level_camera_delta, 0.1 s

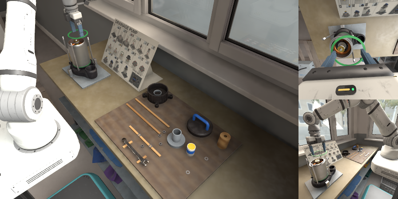R -406 533 1128, 0 100 1, 67 0 -74, 79. Base. Camera 809, 0 68 73, 100 1 0

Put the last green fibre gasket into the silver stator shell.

R477511516500500500504 B500500500
